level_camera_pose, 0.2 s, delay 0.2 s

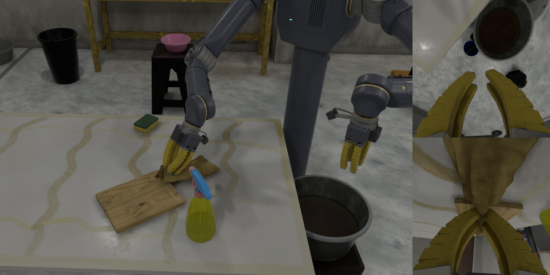R -119 845 1010, -43 83 -34, 57 -3 -82, 2. L 431 714 882, 1 100 0, 64 0 77, 21. Camera 902, 0 57 82, 100 0 0
R470711503457583466557497418002 L608679470501600500564500577021

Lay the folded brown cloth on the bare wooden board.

R459713495452579462556495417001 L608679470501600500564500577020
